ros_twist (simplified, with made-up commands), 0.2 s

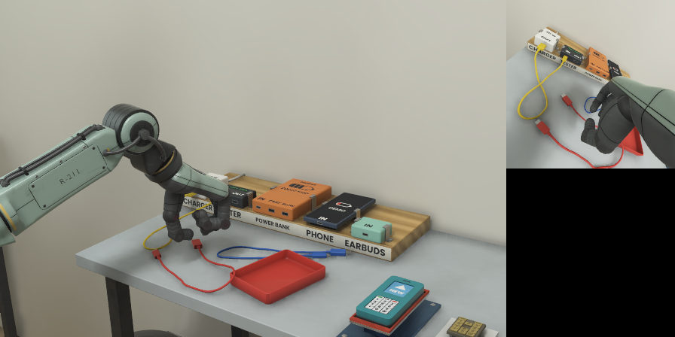R 547 71 47, -1 3 -100, 100 6 -1, 6, tips 22 38 128, 24 75 130, 8 52 90, -13 48 80. Base. Camera 80 -916 543, 48 81 -32, 85 -52 -3

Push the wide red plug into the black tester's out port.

twist: {linear: {x: 0.058, y: 0.076, z: -0.006}, angular: {x: -0.09, y: 0.00, z: -0.54}}
gripper: {position: 0.006}
thumb: {thumb_x: 0.000, thumb_y: 0.000, thumb_z: 0.000}
index: {index_x: 0.000, index_y: 0.000, index_z: 0.000}
middle: {middle_x: 0.000, middle_y: 0.000, middle_z: 0.000}
ring: {ring_x: 0.000, ring_y: 0.000, ring_z: 0.000}
cmd_vel: {linear: {x: 0.000, y: 0.000}, angular: {z: 0.00}}
